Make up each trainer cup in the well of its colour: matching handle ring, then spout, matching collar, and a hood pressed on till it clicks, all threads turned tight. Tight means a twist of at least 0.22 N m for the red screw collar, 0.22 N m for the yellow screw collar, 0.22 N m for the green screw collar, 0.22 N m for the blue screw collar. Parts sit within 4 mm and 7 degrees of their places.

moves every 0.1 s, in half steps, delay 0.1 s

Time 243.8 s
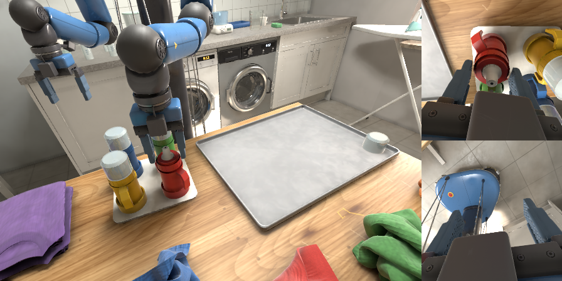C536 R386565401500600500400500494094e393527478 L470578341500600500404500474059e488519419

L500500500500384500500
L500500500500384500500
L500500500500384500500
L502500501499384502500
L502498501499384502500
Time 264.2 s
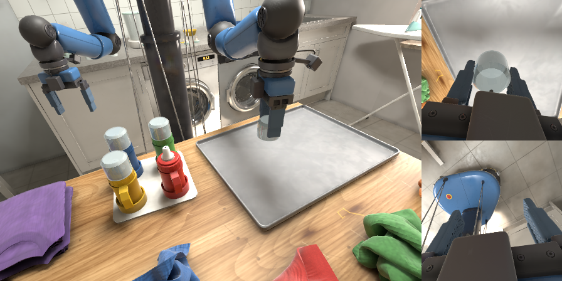C536 R386574401500600500400500494094e393537478 L527571353501600500489500599051e508533428

L397482477499490502500
L397482477499490502500
L397484477499490502500
L396486479499490502500
L396486479500488500500
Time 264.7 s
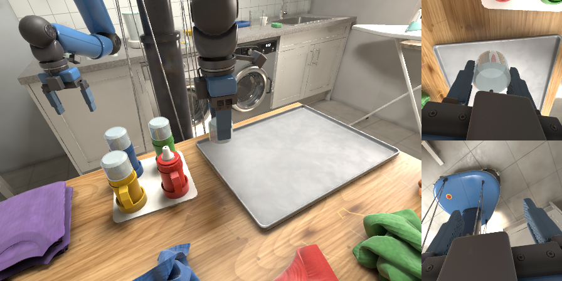C536 R386574401500600500400500494094e393537478 L501567348500600500481500598051e499532424

L397484477500488500500
L402484480499490502500
L416488483499492502500
L444508491494496503500
L470530497486498504500
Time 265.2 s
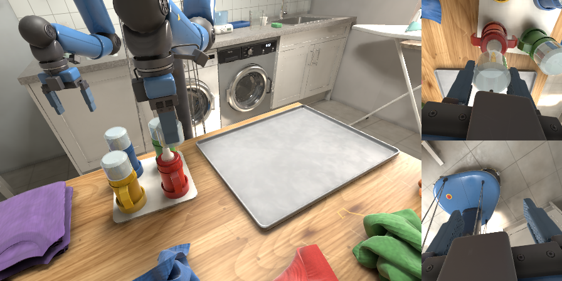C536 R386575401500600500400500494094e393537478 L474563342501600500471500596051e489528417

L490544506478498507500
L502542510476500507500
L503524506484500505500
hold
hold
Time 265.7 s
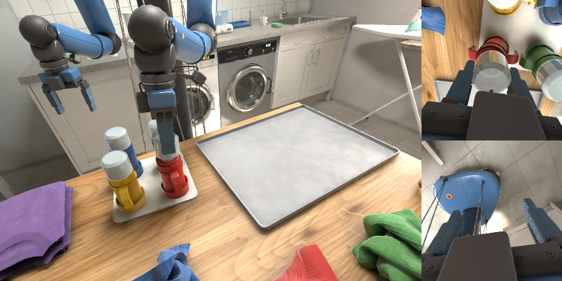C536 R386574402500600500400500494094e393537478 L470572343496599483469515594053e491533428

hold
L500500500
hold
L501504503498500499500
L502508501
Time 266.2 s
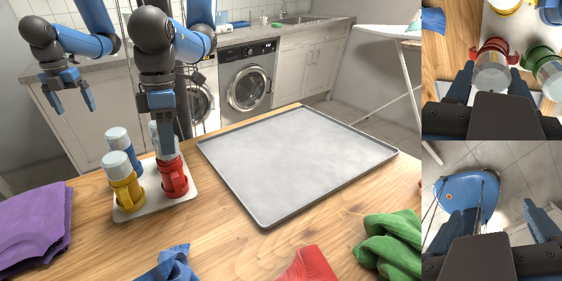C536 R386575401500600500400500494094e393537478 L470572343496599483469515594053e491533428

L500506496
L498502490500500500490
L498500492
L498500495503500499500
L499502497510500498500
